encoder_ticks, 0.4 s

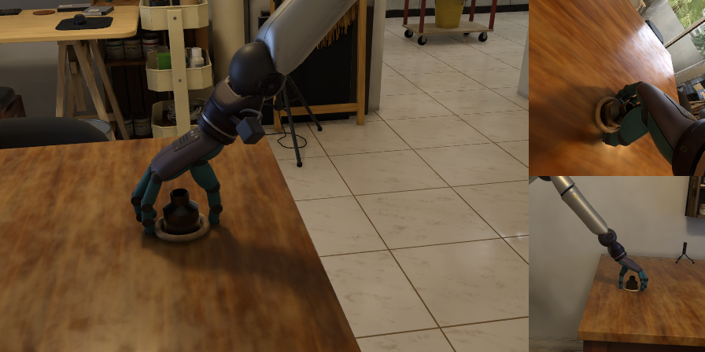R joints -33 64 9 73 -34 6 19, 567 438 814, 5 -3 -100, 68 74 1, 76, tips 15 2 124, 21 93 126, 4 93 126, -12 88 121, -28 88 109. Torso joints 707. Camera 31 962 1227, 54 -73 -42, -81 -59 -2
1667,2778,2155,2880,1662,2121,2261,76,15,2,124,21,93,126,4,93,126,-12,88,121,-28,88,109,707

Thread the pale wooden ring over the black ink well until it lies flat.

1670,2773,2159,2881,1662,2125,2259,84,15,-3,124,21,96,126,4,96,126,-12,96,121,-28,97,107,707
